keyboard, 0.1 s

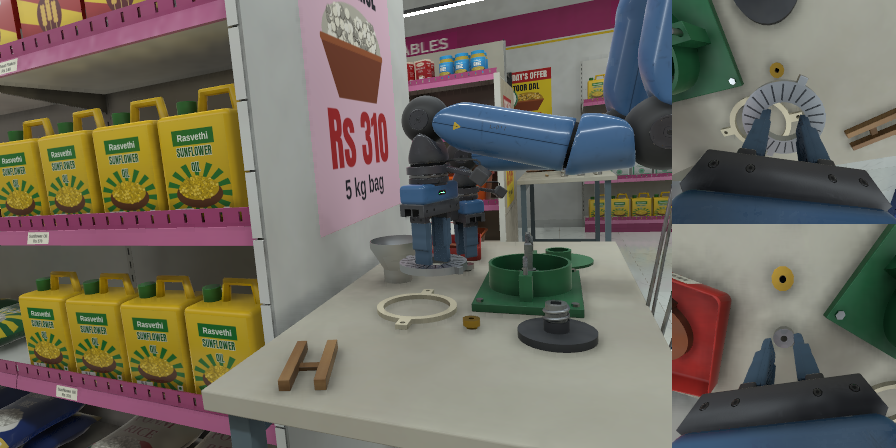R 289 252 1099, 0 100 1, 25 1 -97, 28. L 146 181 767, 0 100 0, -75 0 -66, 37. Base. Camera 1140, -1 14 99, 100 9 0

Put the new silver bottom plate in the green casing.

L> d19 r6 w12 q3 z13
